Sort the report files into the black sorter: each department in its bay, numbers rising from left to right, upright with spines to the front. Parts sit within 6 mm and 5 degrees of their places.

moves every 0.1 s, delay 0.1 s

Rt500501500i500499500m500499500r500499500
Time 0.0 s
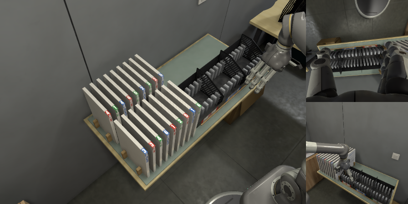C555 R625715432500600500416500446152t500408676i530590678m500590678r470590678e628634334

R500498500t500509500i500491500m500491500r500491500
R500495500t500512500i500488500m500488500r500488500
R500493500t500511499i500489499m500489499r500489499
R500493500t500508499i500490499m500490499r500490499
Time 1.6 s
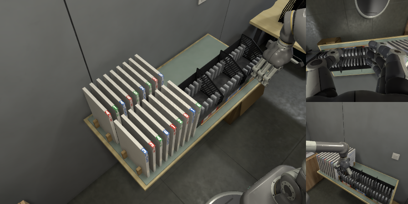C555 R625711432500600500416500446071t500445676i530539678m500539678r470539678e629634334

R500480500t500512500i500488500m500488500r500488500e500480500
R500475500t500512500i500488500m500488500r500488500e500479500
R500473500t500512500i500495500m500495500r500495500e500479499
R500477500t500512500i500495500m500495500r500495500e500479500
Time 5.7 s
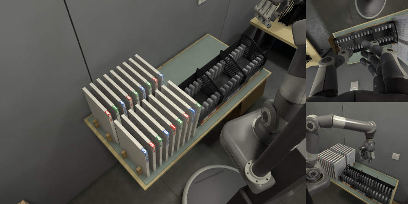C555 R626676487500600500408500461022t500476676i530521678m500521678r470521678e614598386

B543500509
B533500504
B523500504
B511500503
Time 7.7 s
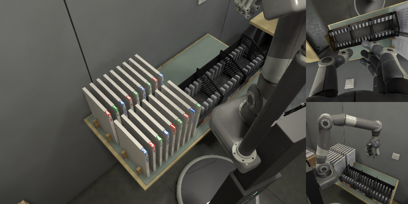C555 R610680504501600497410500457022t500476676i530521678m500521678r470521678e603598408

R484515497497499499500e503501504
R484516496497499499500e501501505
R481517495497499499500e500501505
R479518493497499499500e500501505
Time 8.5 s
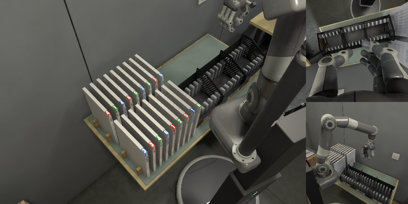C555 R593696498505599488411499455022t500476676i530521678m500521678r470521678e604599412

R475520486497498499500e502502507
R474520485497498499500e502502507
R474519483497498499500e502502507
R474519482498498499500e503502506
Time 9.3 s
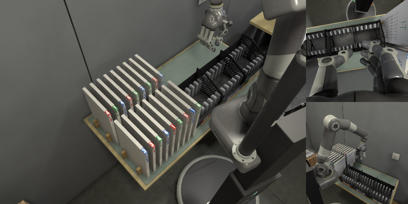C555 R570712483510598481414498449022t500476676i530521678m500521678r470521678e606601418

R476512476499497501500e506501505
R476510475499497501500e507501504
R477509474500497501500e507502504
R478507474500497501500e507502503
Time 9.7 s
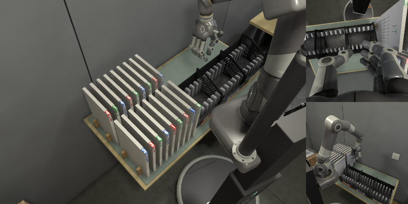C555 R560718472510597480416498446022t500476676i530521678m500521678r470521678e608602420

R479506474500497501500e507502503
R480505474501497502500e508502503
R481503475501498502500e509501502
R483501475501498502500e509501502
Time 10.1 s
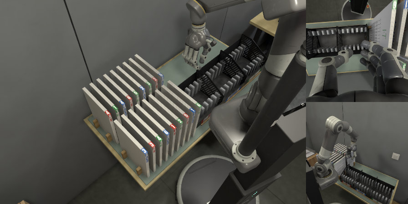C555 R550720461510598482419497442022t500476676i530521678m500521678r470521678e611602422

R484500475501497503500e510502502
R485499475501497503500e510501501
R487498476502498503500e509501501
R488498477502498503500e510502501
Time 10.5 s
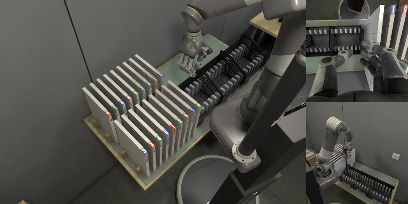C555 R543720449507598484421496439022t500476676i530521678m500521678r470521678e615603422

R489497479502498503500e510502501
R490497480502498503500e509502500
R491497481502498503500e509502500
R493496482502498503500e509502500
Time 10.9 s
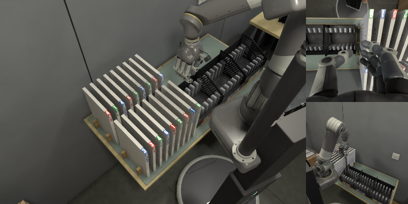C555 R539719440504599488423495436022t500476676i530521678m500521678r470521678e619603422

R494496484502498503500e508501500
R494497484502499503500e507501500
R495497486501499502500
R496496487501499502500
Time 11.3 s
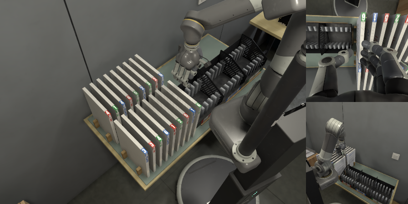C555 R536717433500600492425495434022t500476676i530521678m500521678r470521678e622604421

R497496489501499502500
R498497491502499502500
R498498492501499502500
R498499493501499501500
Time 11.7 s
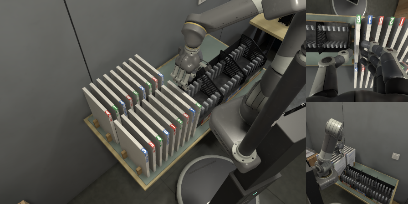C555 R534716429497600495426494433022t500476676i530521678m500521678r470521678e624604420

R498499495501500501500
R499499497
R500499498
hold
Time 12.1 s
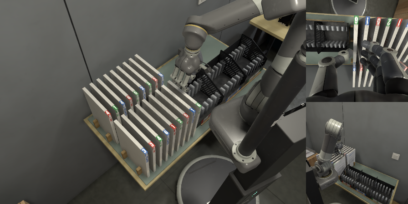C555 R534715427496600496426494433022t500476676i530521678m500521678r470521678e625604420

hold
R500504500
R500510501
R499519501
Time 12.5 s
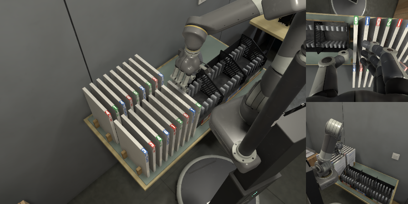C555 R534717427496600496426494433022t500476676i530521678m500521678r470521678e625604420

R499525501
R499524501
R499518501
R500511501
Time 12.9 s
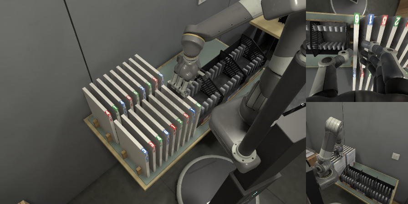C555 R533727427496600495426494433022t500476676i530521678m500521678r470521678e618602420

R500506501
hold
R500501500
hold
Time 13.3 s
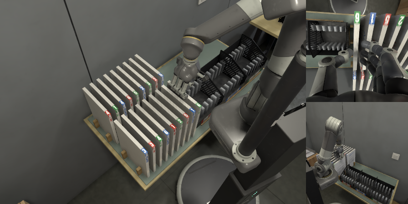C555 R533729427496600495426494433022t500476676i530521678m500521678r470521678e616602420

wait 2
R500503500
R500507501500500501500
R500509501
R501509501
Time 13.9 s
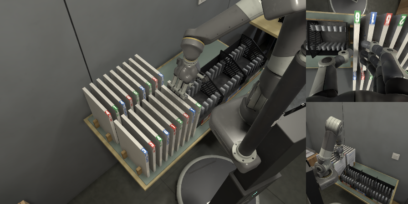C555 R533731428495600496426493433022t500476676i530521678m500521678r470521678e615602421

R500510500501500500500e490498497
R500512500e489498497
R500511500e491500500
R500507500
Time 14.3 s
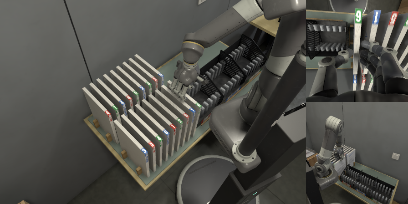C555 R533735428495600496426494433022t500476676i530521678m500521678r470521678e611602421

R500504500
R500503500
hold
hold
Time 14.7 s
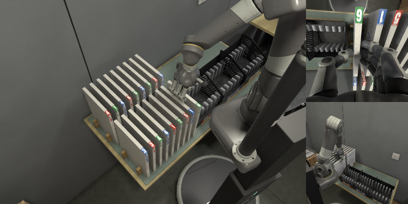C555 R533737428495600496426494433022t500476676i530521678m500521678r470521678e609602421

hold
R501503500t500504500i500496500m500495500r500495500
R502504501
R502503501t500504500i500496500
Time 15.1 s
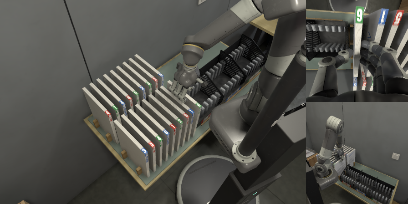C555 R533738428495600496426493433019t500477676i530519678m500519678r470519678e609602422

Rt500504500i500496500m500495500r500495500
Rt500501500i500496500m500495500r500495500
Rt500499500i500496500m500501500r500501500
Rt500504498i500500499m500499499r500498499
Rt500514495i500496498m500495498r500495498
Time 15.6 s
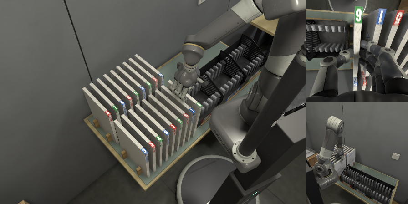C555 R533738428494600495426493433013t500479676i530515678m500515678r470515678e610603422

Rt500521491i500493497m500490496r500490496
Rt500522491i500490497m500489496r500489496
R500496499t500520492m500488496r500488496
R500490499
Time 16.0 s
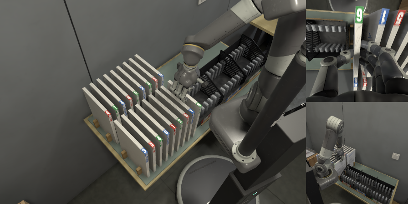C555 R534738428495600496426493433010t500482675i530516677m500516678r470516678e609602422

R499479499500500500500i500490496
R498472499t500519491
R499473500
R500480500
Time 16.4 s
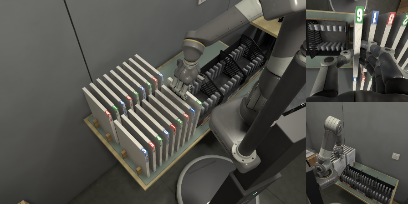C555 R533731428495600496426493433010t500482675i530516678m500515678r470515678e615602419

R500489500499500500500
hold
hold
hold
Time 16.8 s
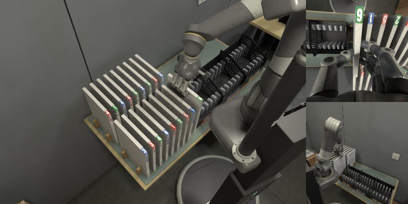C555 R533725428494600495426493433010t500482675i530516678m500515678r470515678e619602419

R500487500
R500473500
R501461501499500501500
R502454501e526507501
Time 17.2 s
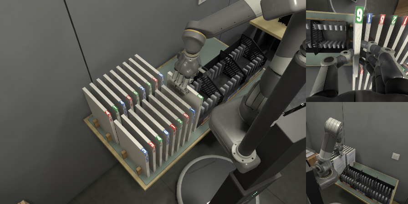C555 R533720428494600495426493433010t500482675i530516678m500515678r470515678e623603419

R504449503e524506499
R507449506e522506499
R513456513
R521466520
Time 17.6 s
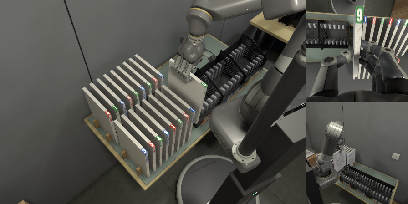C555 R535699429493600495426491433010t500482675i530516678m500515678r470515678e635607420

R530478529
R537488536e528512496
R543495541e528512493
R545499543e527513493
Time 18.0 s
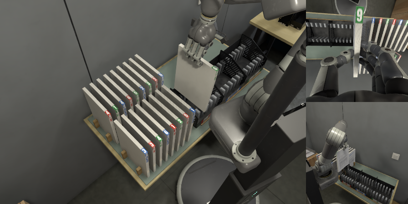C555 R547688441493600495427491433010t500482675i530516678m500515678r470515678e647612420

R546501544e523512493
R547502544e519510492
R547502544e515508492
R546501544e511506494
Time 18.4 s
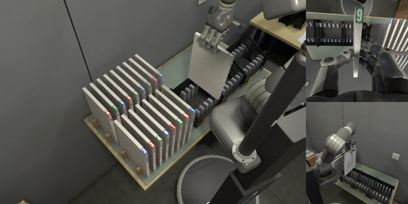C555 R567688460493600494427491433010t500482675i530516678m500515678r470515678e659618417

R546501545e508505496
R546502545
R547502545
R547501545
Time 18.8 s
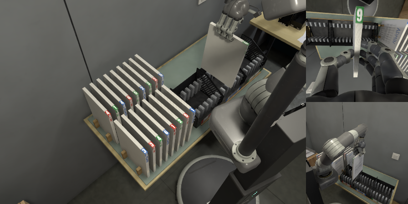C555 R587689480493600494427491433010t500482675i530516678m500515678r470515678e664622416

R547501544
R546501544
R546502545e500507516
R546502545e500510520
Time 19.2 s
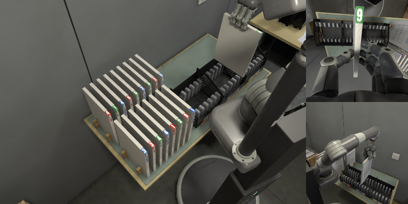C555 R607690499493600494427491433010t500482675i530516678m500515678r470515678e664623419

R546504544e499511522
R546507544e498512524
R545511543e498515527
R544515543e497519529
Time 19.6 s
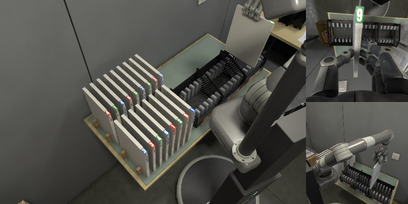C555 R627692518493600494426490433010t500482675i530516678m500515678r470515678e664629429

R543519542e497522530
R542522540e496524531
R538522536e494525530
R533520532
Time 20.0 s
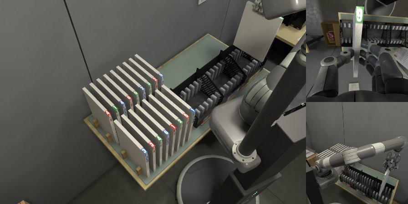C555 R646700536493600494426490433010t500482675i530516678m500515678r470515678e663639443

R525515525t500518492m500488495r500488495
R518510518
R511505510
R505502505
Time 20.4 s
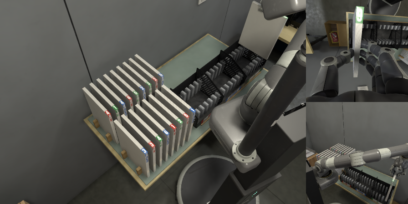C555 R658708548493600494426491433010t500482675i530516678m500515678r470515678e659648453

R502500502
hold
hold
hold
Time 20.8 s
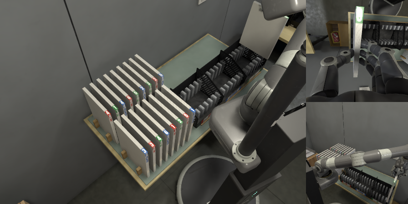C555 R659709549494600494426492433010t500482675i530516678m500515678r470515678e658649454

R499502501
R498506502
R496508504
R496508505
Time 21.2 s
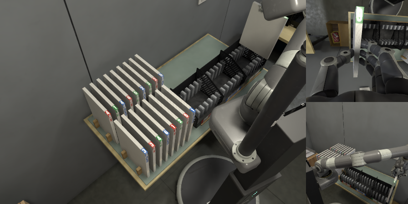C555 R659710549494600495426492433010t500482675i530516678m500515678r470515678e659649455

R496509504
R498508502
R499504500
hold
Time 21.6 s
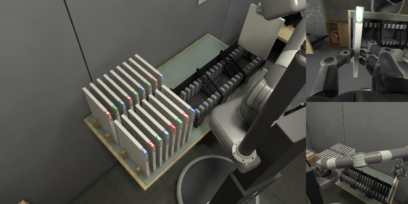C555 R657714551494600494426492433010t500482675i530516678m500515678r470515678e658651456

R500499500
hold
R500501500
R500507499501499501500
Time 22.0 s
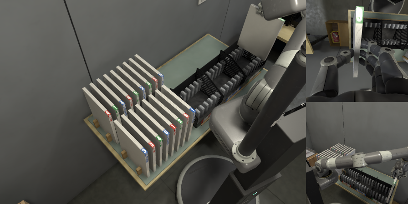C555 R657715551494600495426492433010t500482675i530516678m500515678r470515678e658652456

R500516499502499501500e513508495
R500525499e515513495
R500531499501500501500
R499532500
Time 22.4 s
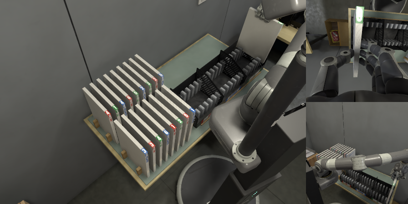C555 R657722551493600496427492432010t500482675i530516677m500515678r470515678e663655455

R500529499500500500500
R499521499
R499514500500500499500
R500507500
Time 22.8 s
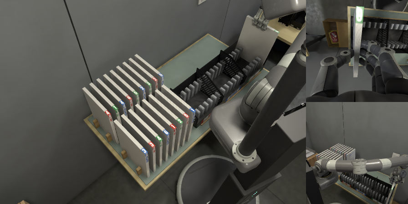C555 R657735551493600496427492432010t500482675i530516677m500515678r470515678e665660455

R500502500
hold
hold
R500501499t500509497i500495498m500494498r500494498
Rt500499500i500499500m500499500r500499500
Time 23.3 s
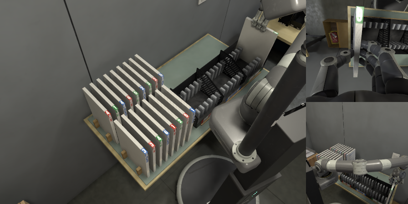C555 R657737551494600496427492432010t500482675i530516677m500515678r470515678e665661456

Rt500498500i500501500m500502500r500502500
Rt500498500i500503500m500503500r500503500
Rt500497500i500504500m500504500r500504500
R500501500
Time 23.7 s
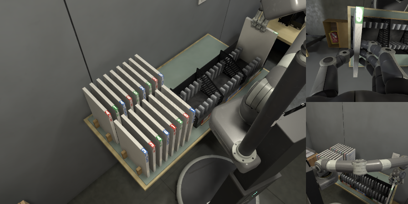C555 R657737551494600496427493432014t500479676i530517678m500517678r470517678e666661455

Rm500503500r500504500
Ri500502500
R500496500
R500490500m500501500
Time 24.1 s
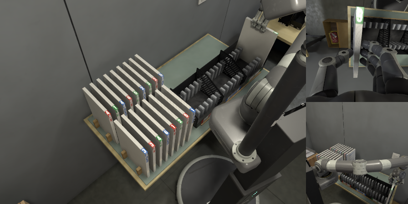C555 R657738551494600496427492432020t500477676i530520678m500520678r470521678e666661455

R496484498
R490480495e499490496
R479480489e502487491
R466483482e504483487
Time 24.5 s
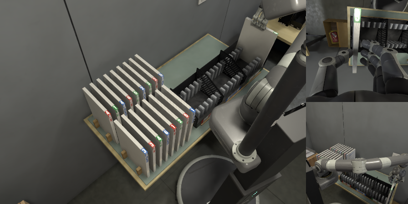C555 R655731550494600496427493432021t500477676i530521678m500521678r470522678e665658454

R454488476e505482485
R446492471e504484486
R443496470e502487489
R442498470e500490493
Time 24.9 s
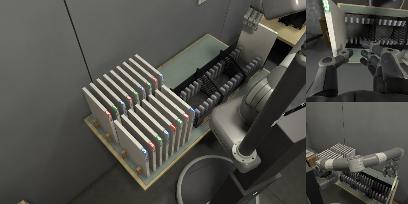C555 R637726540494600496427493432021t500477676i530521678m500521678r470522678e667650448

R442500469e498492496
R442500469e496494499
R442500470e494495503
R441500470e491496507
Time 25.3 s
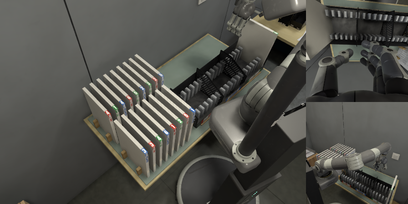C555 R611726527495600496427494432021t500477676i530521678m500521678r470522678e666646445

R441500470e488497509
R442500470e485497512
R442499470e483498514
R442499470e479498516
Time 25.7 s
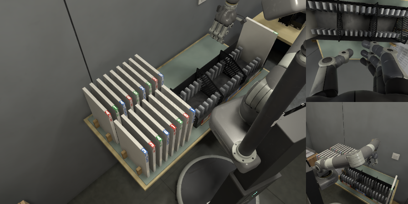C555 R586726513494600496427493432021t500477676i530521678m500521678r470522678e661644449

R442500470499500500500e476499518
R442500469e472500520
R442500469e469500520
R442500470e466500519
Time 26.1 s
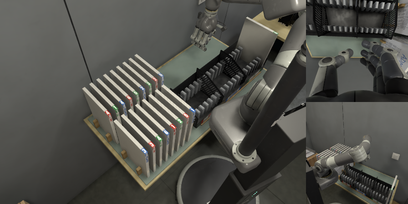C555 R560726500495600496427493432021t500477676i530521678m500521678r470522678e650643457

R442500470500500501500e462500519
R442500470e459501518
R442500470e456502517
R442500470e452502515
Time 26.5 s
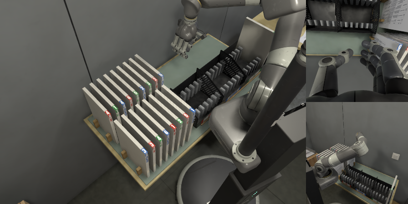C555 R534725486495600496427494432021t500477676i530521678m500521678r470522678e632642465

R442499470500500500500e450502512
R442499470e448504509
R442500469e447505505
R442500470e446505502
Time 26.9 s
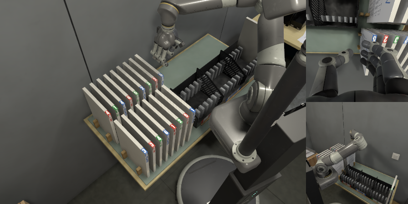C555 R509725473496600496426494433021t500477676i530521678m500521678r470522678e609643470

R443500470e445505498
R442500470e445506494
R443502471e445509491
R445506472e447512489
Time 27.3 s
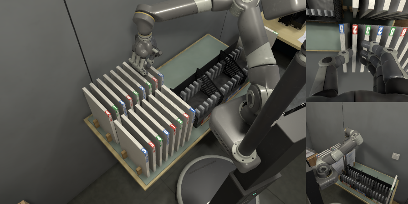C555 R483726459496600495426494433021t500477676i530521678m500521678r470522678e584645469

R453510476e454513489
R464512482e466513491
R477510489
R488506495
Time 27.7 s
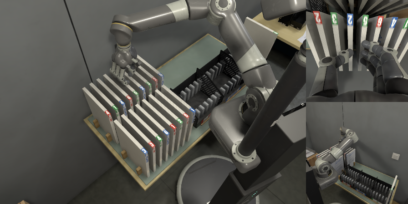C555 R463729448496600496426494433021t500477676i530521678m500521678r470522678e563651464

R495503498
hold
R500500501
hold
